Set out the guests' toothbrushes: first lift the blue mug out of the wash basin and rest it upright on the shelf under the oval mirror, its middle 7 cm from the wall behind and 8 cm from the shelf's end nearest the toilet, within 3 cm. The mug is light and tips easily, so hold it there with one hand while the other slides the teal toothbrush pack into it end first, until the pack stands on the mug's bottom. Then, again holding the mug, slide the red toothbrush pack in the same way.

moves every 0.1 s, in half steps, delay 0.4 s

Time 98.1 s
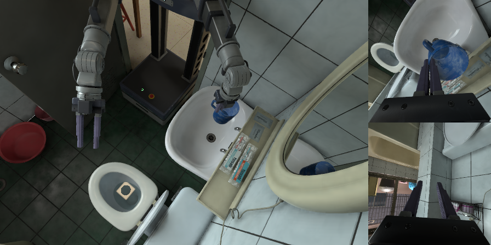C567 R443660288496554416600500495035e446628366 L556689339503600500598497520002e548628363

hold
L494498492500502500500
R499496502 L490496481500504500500
L483496464500508500500
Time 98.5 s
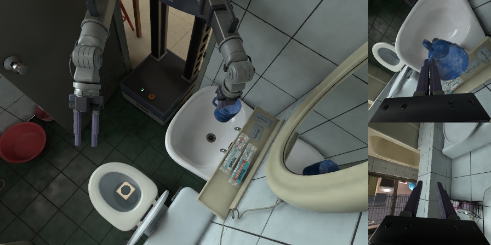C567 R443657288496555416600500495035e446622366 L556685339503600500598497520002e548622363

L477498446498510499500
L471498426498514499500
L465498412498518499500
L461498404498520499500
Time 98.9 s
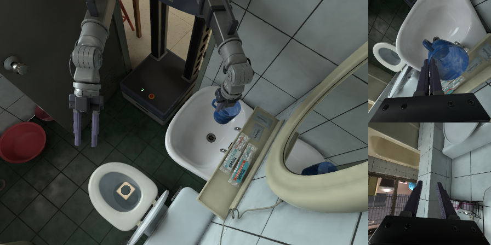C567 R443656288496555416600500495035e446622366 L554685336503600501598497518002e547622361

L461498401498522499500
L461498401498522499500
L462498402498520499500
L462498402497520500500
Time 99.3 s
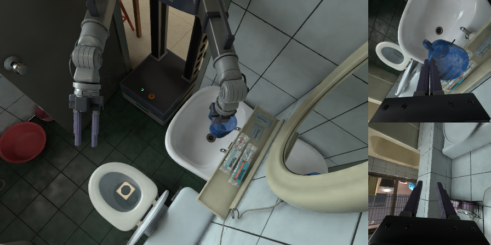C567 R443657288496555416600500495035e446622365 L548685319504600500600496506002e543622347

L465498405497520500500
L474498410500518500500
L489498417500514500500
L510498427498510499500
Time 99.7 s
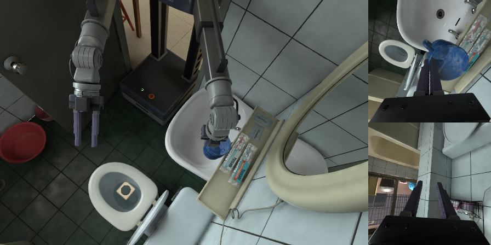C567 R443657288496555416600500495035e446622365 L540685297504600498599495491002e536622326

L523496439498506499500
L532496453
L533496465
L533496470
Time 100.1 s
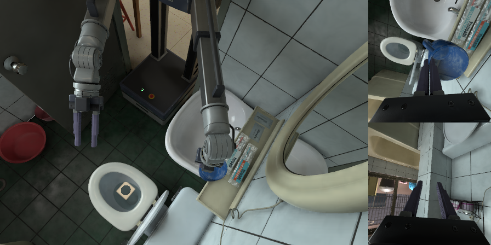C567 R443657288496555416600500495035e446622365 L536685278504600498598496479002e532622307

L532496475498502499500
L531496476
L524496481
L515496489
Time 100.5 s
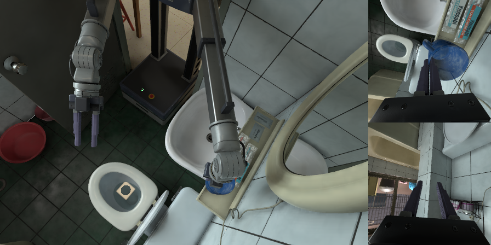C567 R443657288496555416600500495035e446622366 L543685268504600498597495477002e537622295

L505496497
hold
L499496502
hold
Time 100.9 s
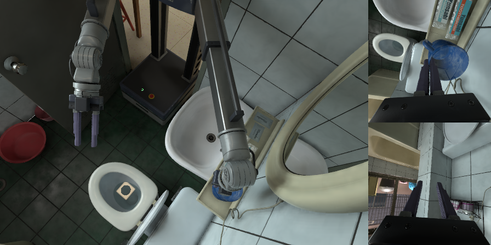C567 R443657288496555416600500495035e446622366 L549685263504600497597495476002e543622290

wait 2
R499498502 L500498503
R499500502 L500500503
R497502503 L499502502
R499502504 L497502503
R499504504 L497502503
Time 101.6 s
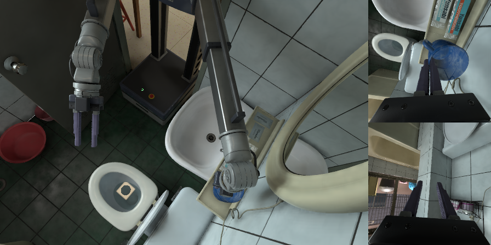C567 R443657288496555416600500495035e446622366 L549685262505600497597495476002e544622289

R500504503 L500504503
R499506502 L499504502
R499506502 L499506502
R499506502 L499506502
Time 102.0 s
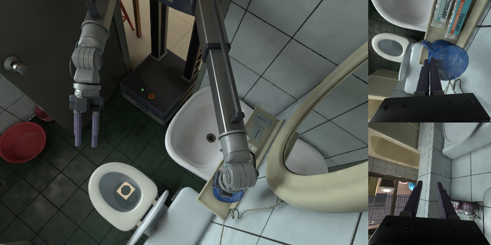C567 R443658288496554416600500495035e446623366 L549686262505600497597495476002e543623289

R499506502 L500506503
R500506503 L500506503
R499506504 L500506503
R499506504 L499506502
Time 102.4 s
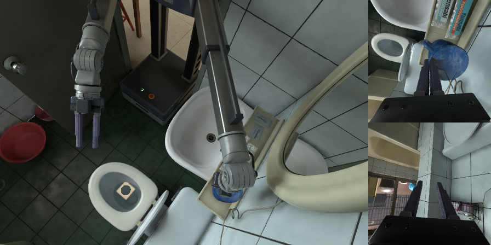C567 R443660288496554416600500495035e446625366 L549688262505600497597495476002e543625289

R499506502 L499504502
R499496502e500498500 L499496502e501498498
hold
hold
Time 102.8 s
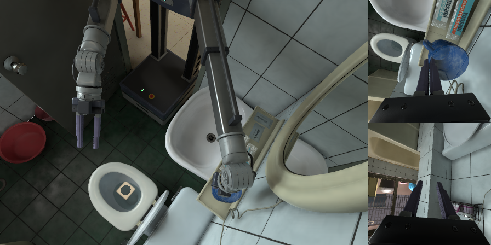C567 R443662288496554416600500495035e446627366 L550690262505600497597495476002e544627289

hold
hold
L499496502500500500530
hold
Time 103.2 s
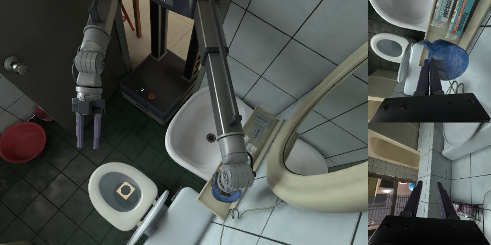C567 R443662288496554416600500495035e446627366 L550690262505600497597495476002e544627290

hold
hold
hold
hold
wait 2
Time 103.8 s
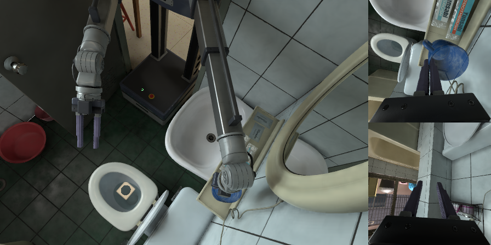C567 R443662288496554416600500495035e446627366 L550690262505600497597495476002e544627289

hold
L500496503495502496500
L500494503492506491500
L497490503486510483500
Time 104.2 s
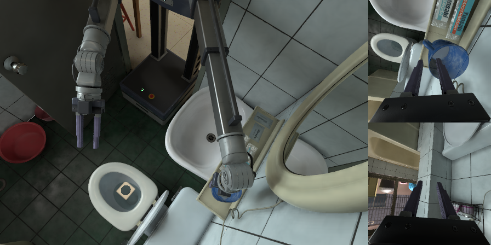C567 R443662288496554416600500495035e446627366 L549690262505600497597495476032e544627289

L497486503480512477500
L497480503477514475500
L500476503475514474500
L499470502475516474500
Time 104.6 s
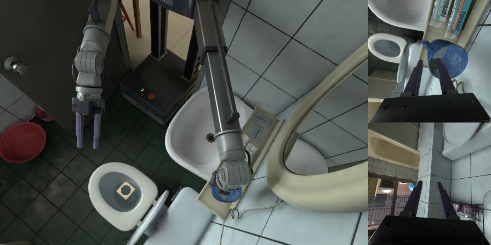C567 R443662288496554416600500495035e446627366 L550690262509599493596490474032e542627291

L500466503475516474500
L508466506478516476500
L520468514484514479518
L546476526491514482500
